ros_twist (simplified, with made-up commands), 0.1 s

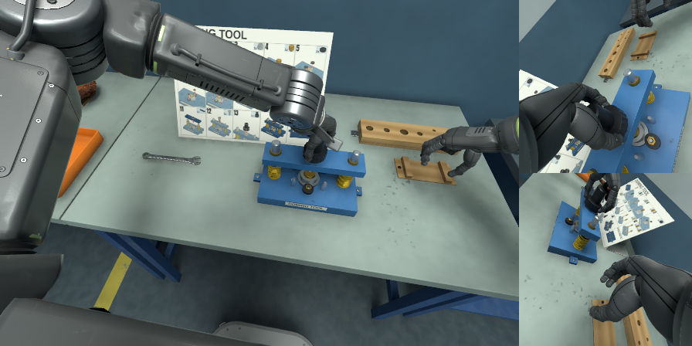R 512 -316 133, 0 0 -100, 54 84 0, 40, tips 12 13 105, 20 65 105, 5 66 105, -8 34 56, -18 33 50. L 508 -52 143, -1 1 -100, -84 54 2, 45, tips 14 -10 105, 20 -67 105, 5 -68 105, -8 -34 51, -18 -33 46. Base. Head 9 53. Camera 127 12 548, 59 10 -80, 16 -99 0

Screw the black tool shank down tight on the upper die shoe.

right_twist: {linear: {x: 0.000, y: -0.004, z: -0.001}, angular: {x: 0.00, y: 0.00, z: 0.00}}
right_gripper: {position: 0.041}
right_thumb: {thumb_x: 0.000, thumb_y: 0.000, thumb_z: 0.000}
right_index: {index_x: 0.000, index_y: 0.000, index_z: 0.000}
right_middle: {middle_x: 0.000, middle_y: 0.000, middle_z: 0.000}
right_ring: {ring_x: 0.000, ring_y: 0.000, ring_z: 0.000}
right_little: {little_x: 0.000, little_y: 0.000, little_z: 0.000}
left_twist: {linear: {x: 0.006, y: -0.004, z: 0.004}, angular: {x: 0.01, y: 0.00, z: -1.60}}
left_gripper: {position: 0.030}
left_thumb: {thumb_x: 0.000, thumb_y: 0.000, thumb_z: 0.000}
left_index: {index_x: 0.000, index_y: 0.000, index_z: 0.000}
left_middle: {middle_x: 0.000, middle_y: 0.000, middle_z: 0.000}
left_ring: {ring_x: 0.000, ring_y: 0.001, ring_z: -0.010}
left_little: {little_x: -0.003, little_y: -0.001, little_z: -0.014}
cmd_vel: {linear: {x: 0.000, y: 0.000}, angular: {z: 0.00}}
head: {pan: 0.00, tilt: 0.00}
